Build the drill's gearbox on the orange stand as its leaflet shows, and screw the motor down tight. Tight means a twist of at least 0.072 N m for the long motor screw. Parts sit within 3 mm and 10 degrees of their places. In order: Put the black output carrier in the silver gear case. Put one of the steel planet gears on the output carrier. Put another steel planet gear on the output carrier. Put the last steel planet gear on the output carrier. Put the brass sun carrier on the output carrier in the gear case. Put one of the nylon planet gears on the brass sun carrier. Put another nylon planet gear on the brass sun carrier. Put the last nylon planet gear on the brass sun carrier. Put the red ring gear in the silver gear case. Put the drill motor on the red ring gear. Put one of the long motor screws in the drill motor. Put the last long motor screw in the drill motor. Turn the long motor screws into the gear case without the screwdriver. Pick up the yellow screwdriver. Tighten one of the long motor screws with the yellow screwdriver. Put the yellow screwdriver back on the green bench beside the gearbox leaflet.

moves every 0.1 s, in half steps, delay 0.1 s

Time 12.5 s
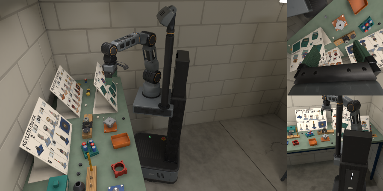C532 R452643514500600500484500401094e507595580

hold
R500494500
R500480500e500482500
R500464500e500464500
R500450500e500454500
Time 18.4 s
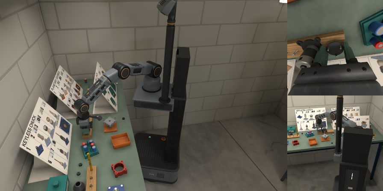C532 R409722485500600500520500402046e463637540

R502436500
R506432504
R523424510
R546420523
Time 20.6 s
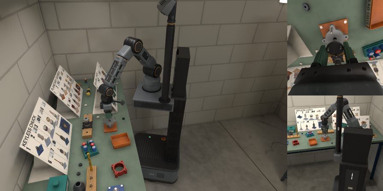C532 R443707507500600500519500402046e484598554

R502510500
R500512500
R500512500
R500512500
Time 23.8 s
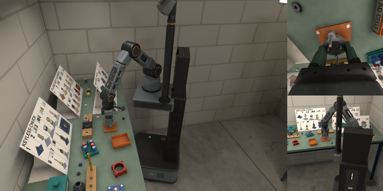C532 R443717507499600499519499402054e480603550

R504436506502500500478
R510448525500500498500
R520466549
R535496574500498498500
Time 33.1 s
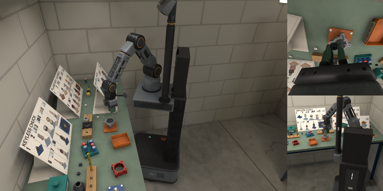C532 R448703514503600501547500412016e487594559

R486500473500572502500
R488502473500568502500
R490504475500560502500
R490512479500548500500
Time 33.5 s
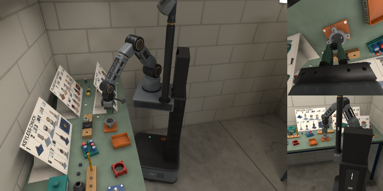C532 R445703508502600500492500400016e485597556

R493526482500534500500
R495538488498522500500
R498538494
R498530500500504500500
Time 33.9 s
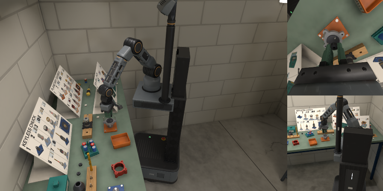C532 R444708505502600499471500404016e483600553

hold
R500504500
hold
R500500500
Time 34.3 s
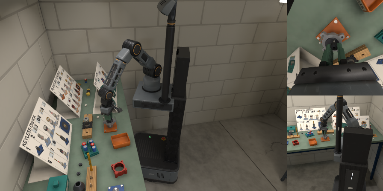C532 R443712504502600499470500405016e482602551

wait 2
R500502500
R500506502
R500510502
R500510502
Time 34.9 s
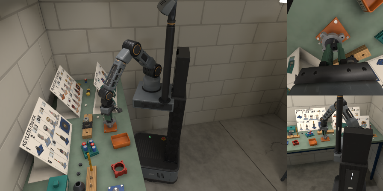C532 R443713505502600499470500405016e481602551

R500510500
R500512500
R500512500
R500510500
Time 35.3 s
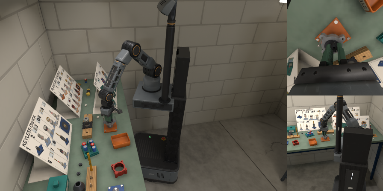C532 R443715505502600499470500405016e480604550

R500510500
R500512500
R500508500
hold
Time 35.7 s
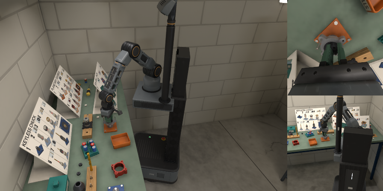C532 R443717505502600499470500405016e480604549

hold
hold
R500500500500500500515
R500500500500500500505
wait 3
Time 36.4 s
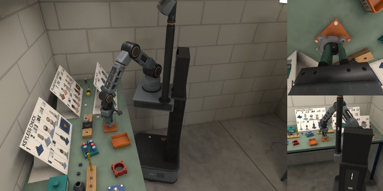C532 R443717504502600499470500405029e480605549

hold
hold
hold
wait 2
R500482502
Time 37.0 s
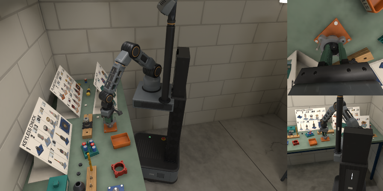C532 R443717505502600499470500405021e480605549

R500462502
R500446502
R502442502
R506434506
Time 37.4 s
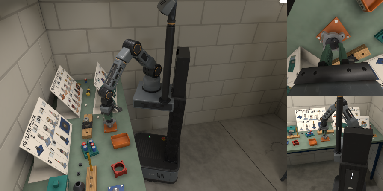C532 R444708505502600499470500405021e483600553

R511430513
R513434517
R513450517
R511466511
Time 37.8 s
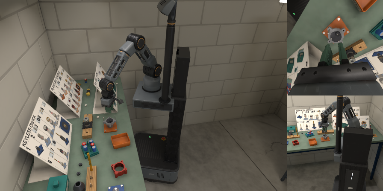C532 R446696507502600499470500405021e488594558

R507478508
R502488504
R500496502
hold
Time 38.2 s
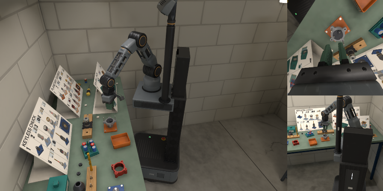C532 R447692509502600499470500405021e490591561

hold
B500500502
B499500509
B497500520
B495500533
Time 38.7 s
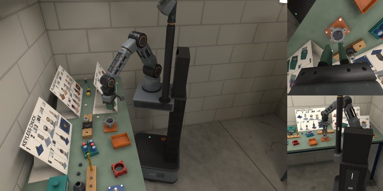C532 R448692508502600499471500404021e491591561

R504500498 B494500544
B493500553
B491500559
B490499566
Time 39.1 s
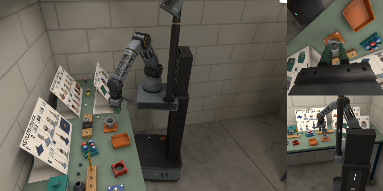C532 R465692495502600500486500401021e499591554

B489499573
B489499578
R502498500 B488499581
B488499585
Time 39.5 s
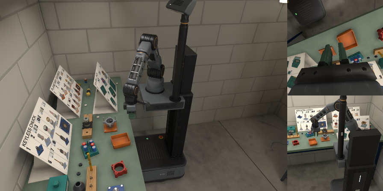C532 R488692484502600500505500400021e509591549

B488499585
B488499583
B488499581
B488499577
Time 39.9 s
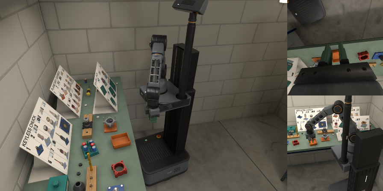C532 R520692476502600500529500404021e524591545

B489499572
R498500500 B490499565
B492499558
R498500500 B493500548
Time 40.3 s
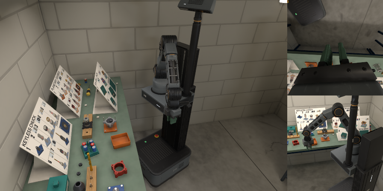C532 R551692476502600501549500413021e541591544

B495500538
R498500500 B496500528
R498500500 B497500517
R496500500 B500500508
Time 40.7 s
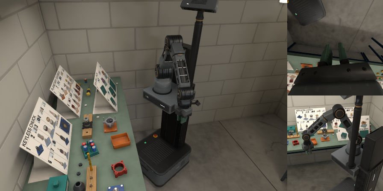C532 R562692478502600501557500418021e547591545

B507500509
B517500520
R500502498 B528501537
B539502551
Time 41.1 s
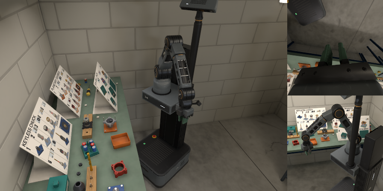C532 R564692475502600501561500421021e545591540

R502500498 B547502561
B553503568
B558504575
B562505580
